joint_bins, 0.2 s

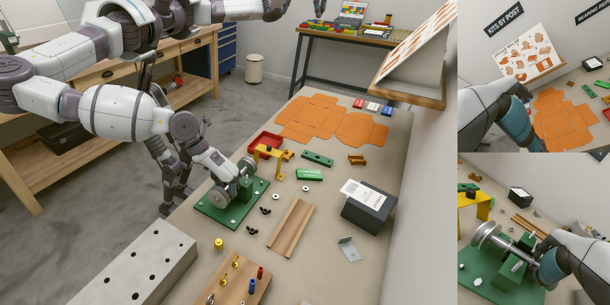R joints 99 86 -91 113 54 -49 50, 638 -521 57, 0 -1 -100, 99 -16 0, 0, tips 22 54 151, 33 69 153, 7 61 153. L joints 110 43 -48 115 68 -111 57, 660 164 462, 0 0 -100, -100 0 0, 119, tips 22 14 152, 30 -130 154, 6 -130 154. Torso joints 480. Base. Camera 876 -1007 656, -32 71 -63, 91 42 0

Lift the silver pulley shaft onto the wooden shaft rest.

128 128 128 128 128 128 128 0 128 128 128 128 129 128 128 128 128 128 128 128 128 128 128 128 255 128 128 128 128 128 128 128 128 128 128 128 128 128
